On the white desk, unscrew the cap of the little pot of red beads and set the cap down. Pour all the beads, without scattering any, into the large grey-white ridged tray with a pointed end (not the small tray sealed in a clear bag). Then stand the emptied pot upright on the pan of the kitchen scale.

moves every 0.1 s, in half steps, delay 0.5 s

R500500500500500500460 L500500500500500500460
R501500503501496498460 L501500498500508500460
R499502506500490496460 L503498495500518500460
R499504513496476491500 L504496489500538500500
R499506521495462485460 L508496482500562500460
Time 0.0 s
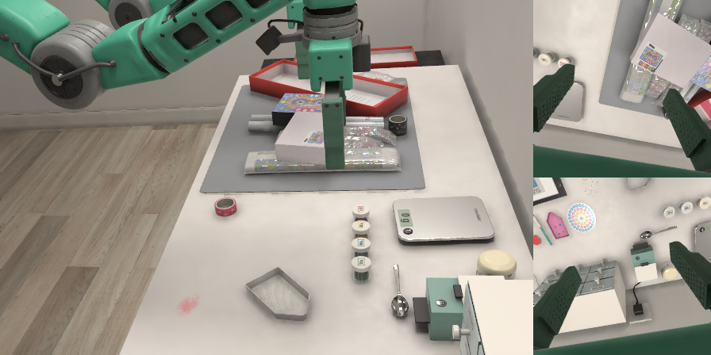C531 R511596424500600500512500599104e426568447 L506614542500600500512500599104e421583568

R499508530493450480460 L512494477500586500460
R499508534491440476460 L515492471500602500463
R501508538486436476468 L515490471500610500500
R501508538483434474500 L517490471500614500500
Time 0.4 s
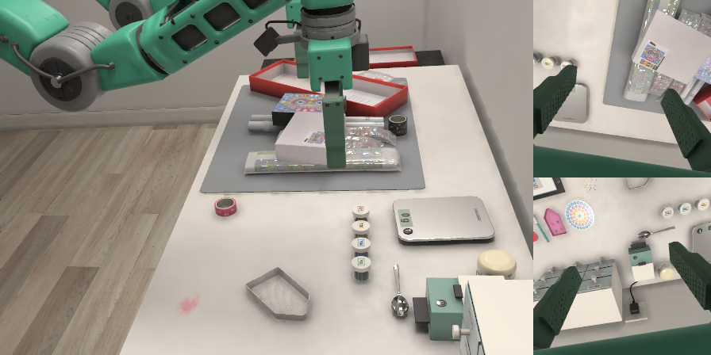C531 R511596424502600500506500600099e426569447 L506614541500600500521500598095e421583568

R501506538480436474500 L516490470498612499500
R502506540476436474500 L516492470498612499500
R504504540473438475500 L517490468500612500500
R503504539470440476500 L517492468501612498500
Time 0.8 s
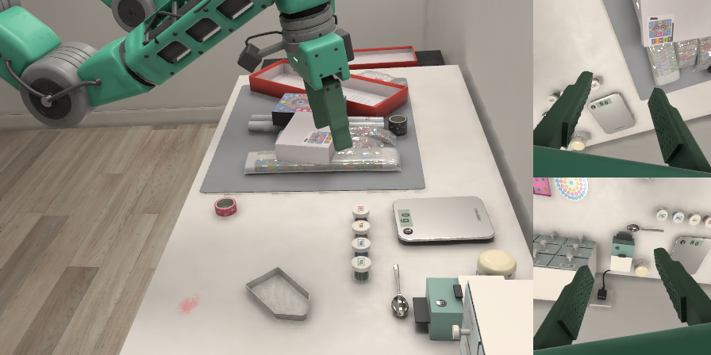C531 R511597431518598498469508595064e419577451 L509613536500600500575500566059e424580566

R503502539468442476500 L516490470498612499500
R502504543465442477500 L515492471498612499500
R502502543460444477500 L517490471498614499500
R502500543458446477500 L517492468500614500500
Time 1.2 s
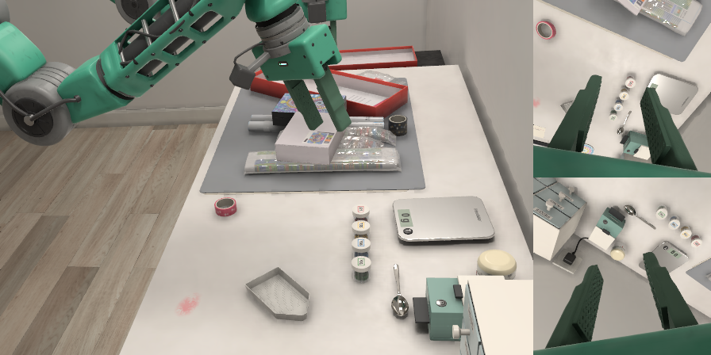C531 R511599439537593495433530568046e408585456 L512611530500600500600500491045e427576563

R502500543458450477500 L516490470501612498500
R501500545453450477500 L517490468499612497500
R500502544450452478500 L516492470498610499500
R500500547448454478500 L516490470500612500500
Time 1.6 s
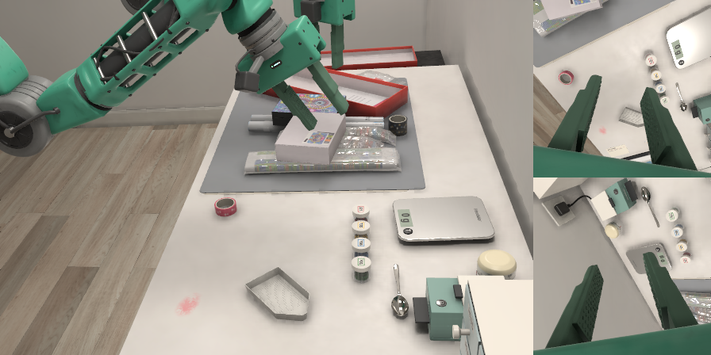C531 R512599447555584494420554525046e396591460 L516609524500600500562500421045e431571560

R500498547448458478500 L516490470500614500500
R499498546446460477500 L516492470500614500500
R498500547443462478500 L517492468498614499500
R498500547441464479500 L517490468498612499500
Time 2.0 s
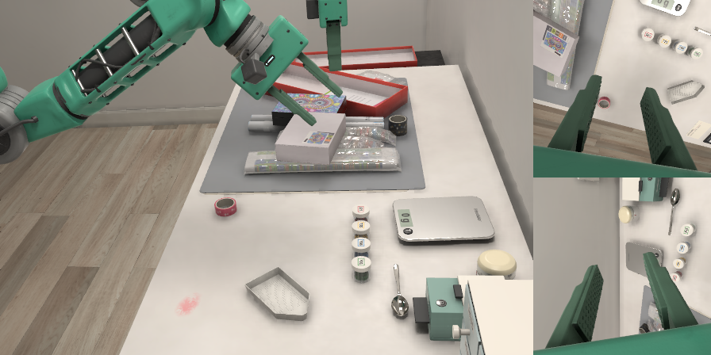C531 R512599456570571491429567477046e384595463 L519607517500600500486500401045e434565556

R497498549438468479500 L516490470498612499500
R497500549438472479500 L516490470500612500500
R495500548441476482500 L515492471500606500500
R496500542446480482500 L515492474498594499500
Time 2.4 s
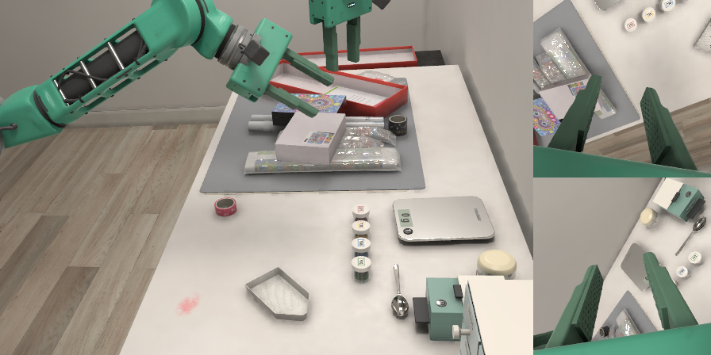C531 R512599466583555490453558433046e372596464 L522605511500600500418500443045e438558552

R497500533460486486500 L511494481498570499500
R497502521473490491500 L507496488500548500500
R498500511486496496500 L502498492500526500500
R500500504494498499500
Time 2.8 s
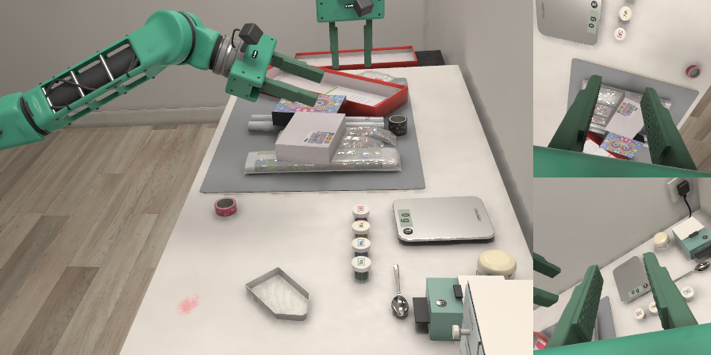C531 R511599476592538489478526406046e364597463 L525603504499600500402499520045e442550549

L500500500
hold
hold
hold
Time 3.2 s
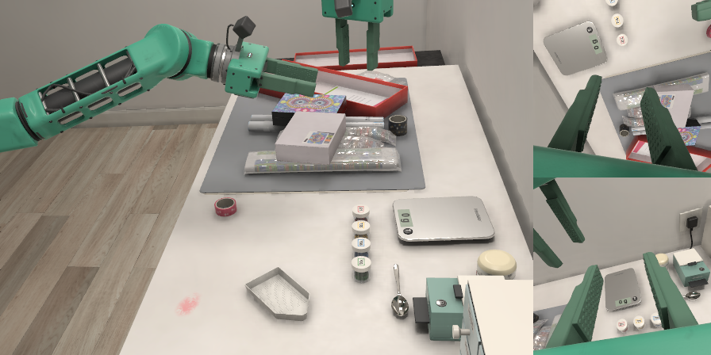C531 R510599482596527489488501401046e360597461 L527602501499600500421500562045e444544546

R500506500 L500506500
R500514500e500514500 L500514500e500520500
R500524500e500526500 L500522500e500530500
R498532499e500536500 L500530500e500536500
R500536500e500540500 L500538500e500538500
R500546500e500544500 L499548502e498544499
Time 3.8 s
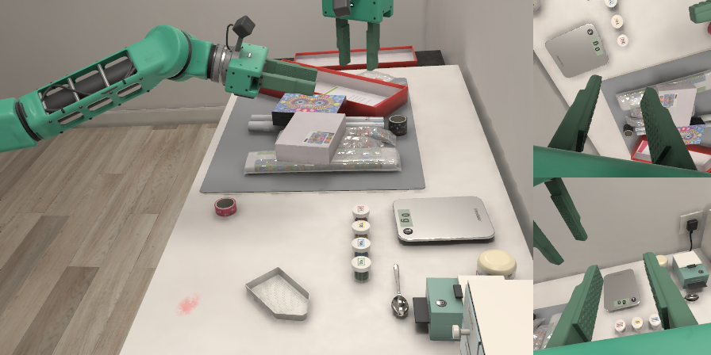C531 R510599483596526489489500401046e360597461 L527602501500600500422500563045e444543546

R500554500e498546499 L500554500e497548501
R500554500e498546499 L500554500e500548500
R500552500e500546500 L500550500e500548500
R500548500e500546500 L500548500e498548499
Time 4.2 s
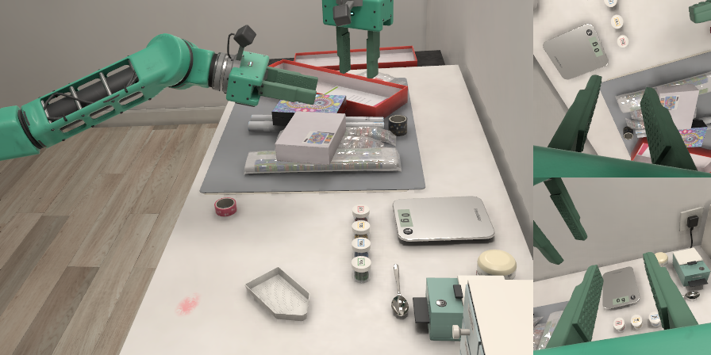C531 R510604483596526489489500401046e360601461 L528607501500600500422500563045e445548546

R500546500e500546500 L500546500e500548500
R500546500e500546500 L500546500e500546500
R500546500e500546500 L500546500e500546500
R500546500e500546500 L500546500e500546500
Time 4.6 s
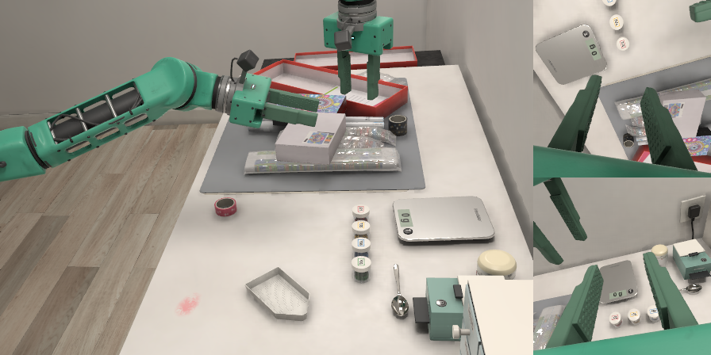C531 R510614483596526489489500401046e360610461 L527617501500600500422500563045e445558546

R500542500e500546500 L500544500e500546500
R500544500e500546500 L500544500e500546500
R500546500e500546500 L500546500e500546500
R500548500e500546500 L500548500e500546500
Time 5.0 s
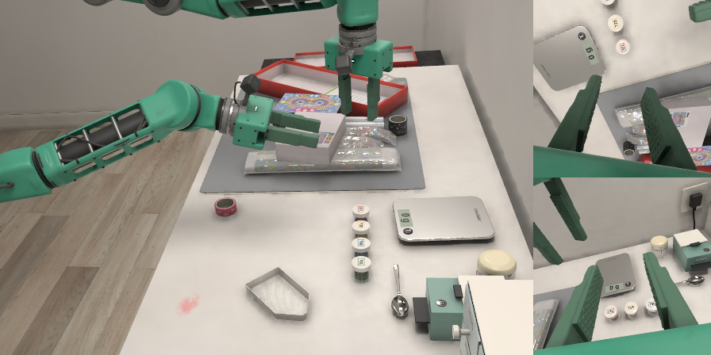C531 R510624483596526489489500401046e360620461 L527627501500600500422500563045e444568546

R500544500e500546500 L500544500e500544500
R500544500e500546500 L500544500e500544500
R500544500e500546500 L500544500e500546500
R500548500e500546500 L500548500e500548500
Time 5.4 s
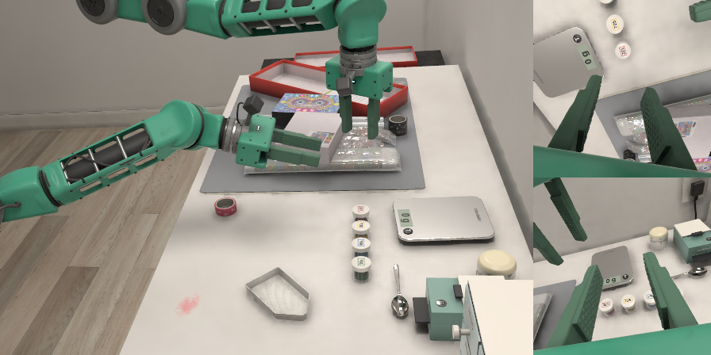C531 R510632483596526489489500401046e360629461 L527636501500600500422500563045e444577546

R500546500e500546500 L500546500e500546500
R500546500e500546500 L500546500e500546500
R500544500e500546500 L500546500e500546500
R500546500e500546500 L500546500e500546500
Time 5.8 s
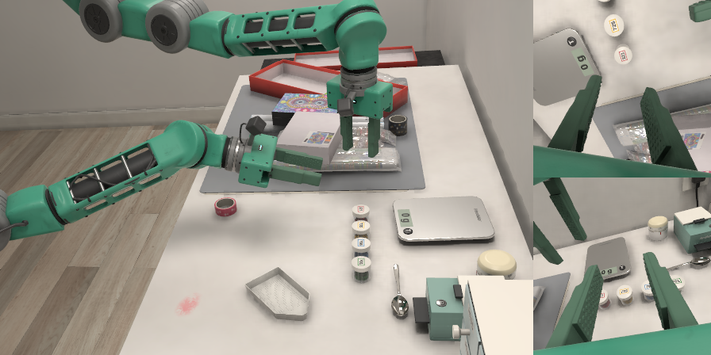C531 R510642483596526489489500401046e360639461 L527645501500600500422500563045e444587546

R500546500e500546500 L500546500e500546500
R500544500e500544500 L500544500e500544500
R500542500e500544500 L500542500e500544500
R500538500e502546501 L500536500e500542500
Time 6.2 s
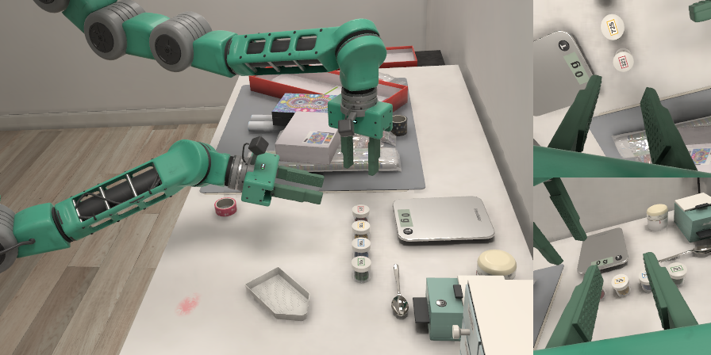C531 R510653483596526489489500401046e360649461 L527656501500600500422500563045e444597546

R500528500e502542501 L500528500e500538500
R500518500e502528501 L500520500e500526500
R500510500e500512500 L503510499
hold
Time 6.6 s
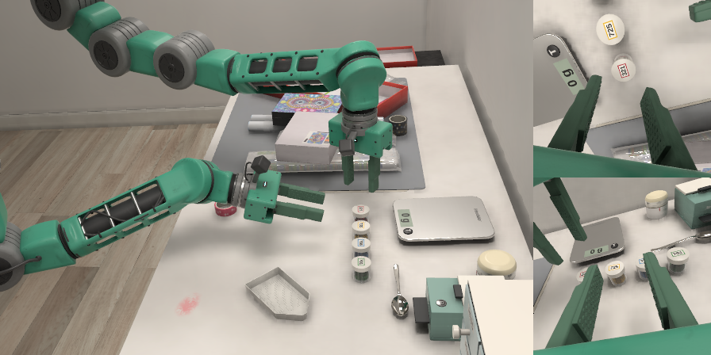C531 R510662483596526489489500401046e360658461 L527666501500600500422500563045e444606546

L500502500
hold
R500502500
hold
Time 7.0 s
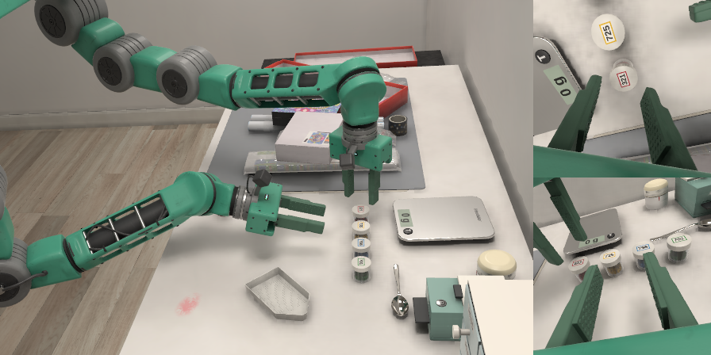C531 R510668483596526489489500401046e360666461 L527672501500600500422500563045e444614546

L500502500
L499506502
L497514501
L497522501500502500500
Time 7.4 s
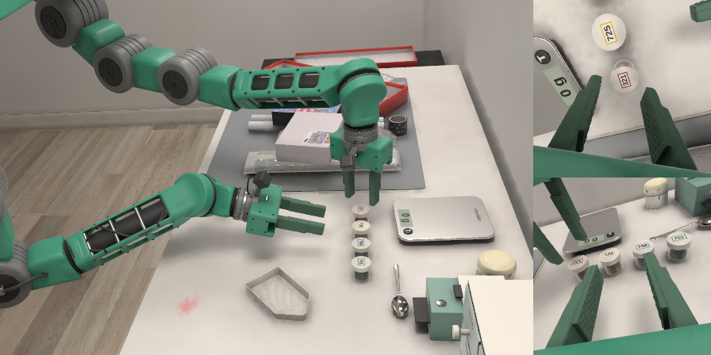C531 R510669483596526489489500401046e360667461 L527672501500600500422500563045e445614546

L497528501
L497528501
L497524501
L500516500
L502512501
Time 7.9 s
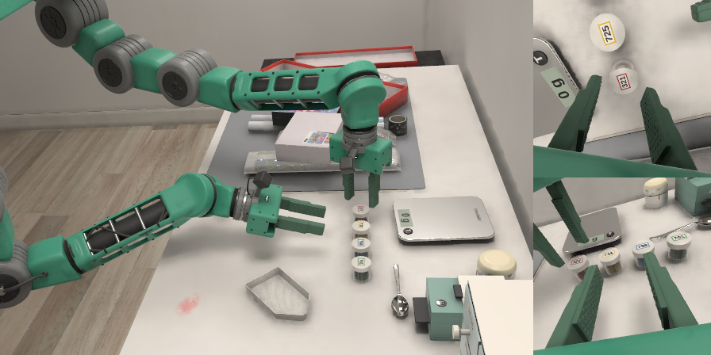C531 R510669483596526489489500401046e360667461 L527674501500600500422500563045e444615546

hold
hold
hold
L500500500500500500460
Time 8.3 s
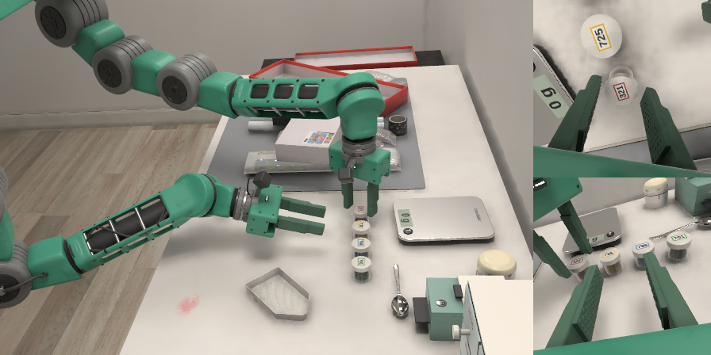C531 R510669483596526489489500401046e360667461 L527679501500600500423500563045e444617546

L500500500500500500460
L500500500500500500460
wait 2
L498500499500500500460
L498500499500500500464
hold
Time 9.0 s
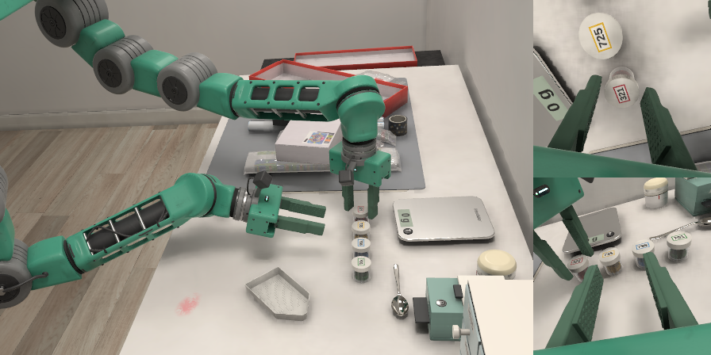C531 R510669483596526489489500401046e360667461 L527680501500600500423500563045e444617546

hold
hold
hold
hold
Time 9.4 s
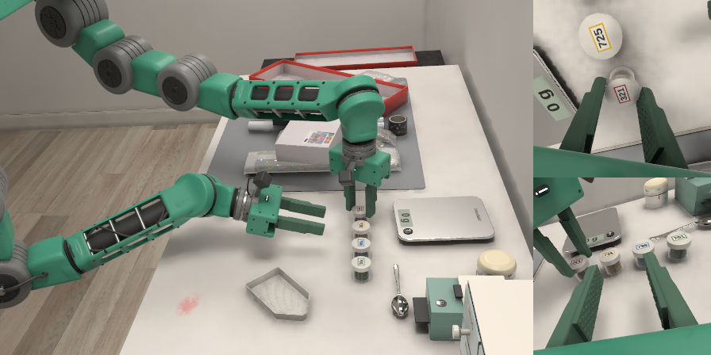C531 R510669483596526489489500401046e360667461 L527680501500600500423500563035e444617546

L502492501
L502480501
L501460498
L499446497
L493442489
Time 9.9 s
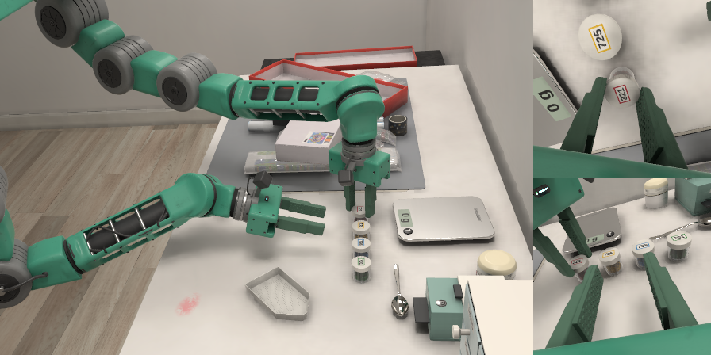C531 R510669483596526489489500401046e360667461 L527680501500600500423500563034e444617546

L485450477
L470468452502498501500
L456484432502496501500
L448496427500496500500
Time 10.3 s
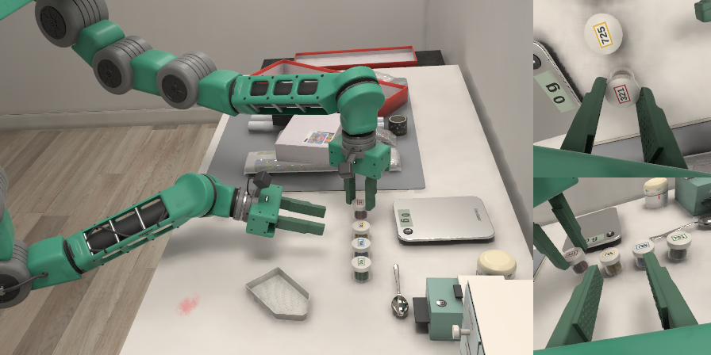C531 R510669483596526489489500401046e360667461 L527676501500600500423500563034e444616546

L447500436
L451502462500498500500
L457502482
L460502497
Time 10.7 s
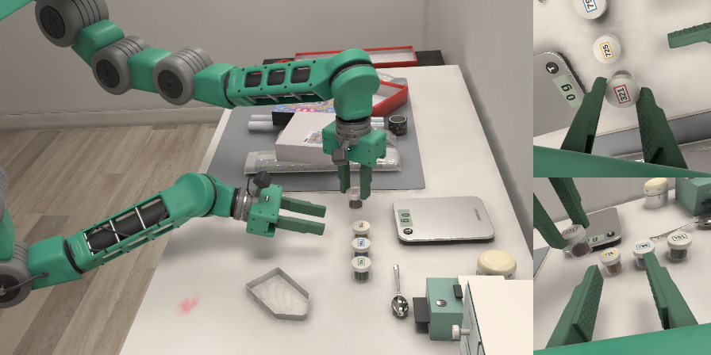C531 R510669483596526489489500401046e360667461 L523666494500600500422500563034e443613544

L464500502
L473500503
L485500503
L493500500
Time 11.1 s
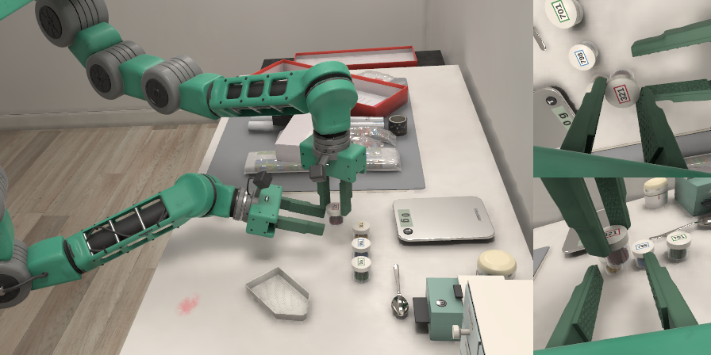C531 R510669483596526489489500401046e360667461 L512666483500600500421500561034e437615539

hold
hold
hold
R500500500500500500460
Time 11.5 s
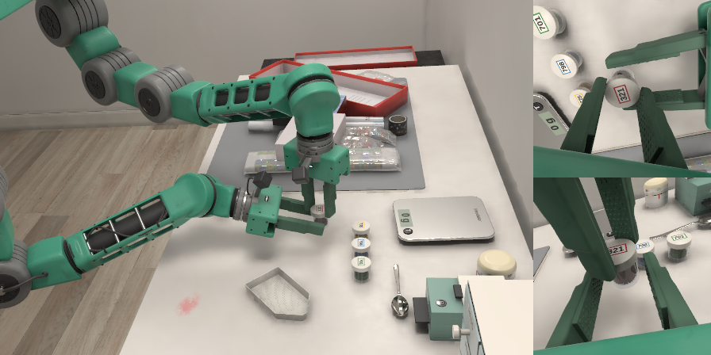C531 R510669483596526489489500401046e360667461 L505666483500600500421500561034e433620540

R500500500500500500460
R500500500500500500460
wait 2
R500500500500500500461
hold
L500500500
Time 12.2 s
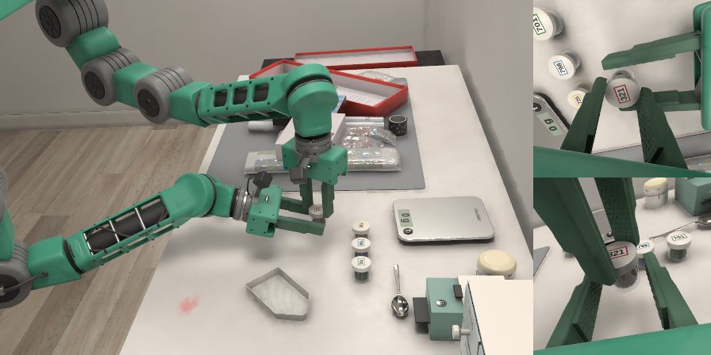C531 R510669483596526489489500401046e360667461 L505666483500600500421500561034e432621540

hold
hold
hold
hold
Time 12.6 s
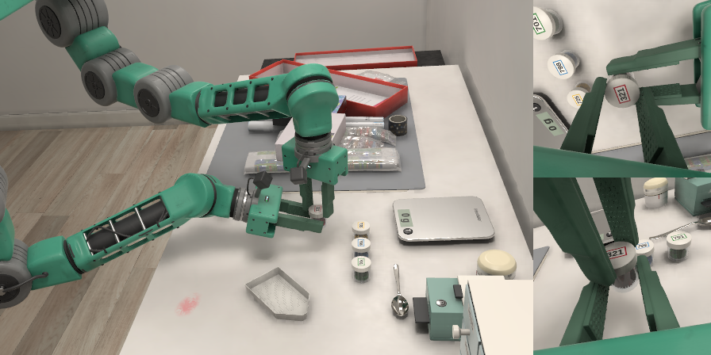C531 R510669483596526489488500401030e360667461 L505666483500600501421500561034e432620540

L500500500500480500500
L500500500500458500500
L501500498498432499500
L501498498498412499500
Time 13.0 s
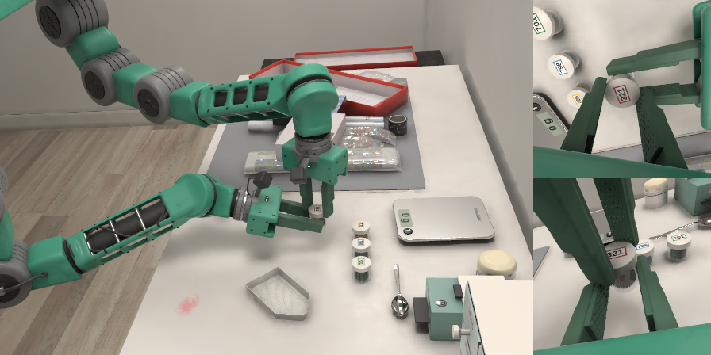C531 R510669483596526489489500401029e360667461 L505666483500600500421500561034e432621540

L501498498500400500500
L501500498500394500500
L501500498500392500500
L500500500500392500500
